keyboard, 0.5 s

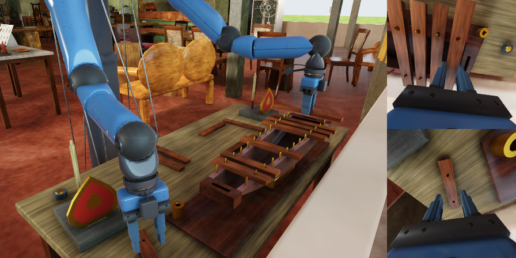R -92 453 450, 7 99 -13, 89 0 45, 44. L 420 336 964, 0 100 0, 64 0 76, 27. Base. Camera 503, 0 40 92, 100 -1 0

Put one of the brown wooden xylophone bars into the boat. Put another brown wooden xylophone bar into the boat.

R> f19 L> f12 x27
